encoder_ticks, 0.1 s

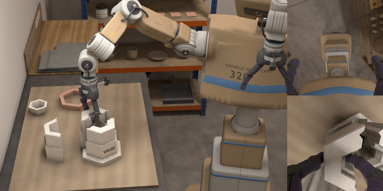R joints -25 131 -3 80 -60 40 55, 331 -609 148, 0 -1 -100, 70 71 0, 30, tips 0 -23 145, 0 24 146. L joints 160 -18 -134 67 -40 84 -81, 347 4 351, 0 0 -100, 0 -100 0, 126, tips 0 75 146, 0 -74 147. Torso joints 505. Base. Camera 1648 -190 1122, -83 -14 -54, -17 99 1
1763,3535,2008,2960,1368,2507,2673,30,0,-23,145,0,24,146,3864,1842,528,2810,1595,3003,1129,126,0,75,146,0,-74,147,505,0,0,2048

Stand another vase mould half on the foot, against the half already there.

1736,3539,2047,2981,1378,2485,2717,15,0,4,133,0,-17,126,3864,1843,529,2811,1594,3003,1129,126,0,75,146,0,-74,147,505,0,0,2048
